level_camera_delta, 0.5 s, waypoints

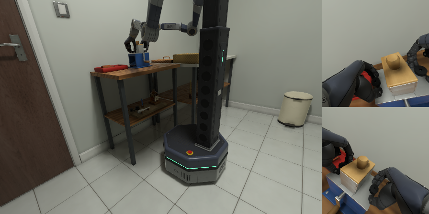R -158 6 1471, -19 96 -19, -85 -7 52, 33, tips 15 23 124, 24 71 125, 6 71 125, -10 40 63, -22 39 58. L -248 6 1371, 7 96 26, 86 7 -50, 32, tips 15 -24 124, 24 -71 126, 6 -71 125, -10 -41 63, -22 -40 56. Base. Camera 950, -2 37 93, 100 6 0

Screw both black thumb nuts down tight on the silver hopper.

R500500501499474500490t500505501i500495500m500496500r500500502l500500501 L500500500500473500489t500495500i500508500m500506500r500500503l501501504 B500500500
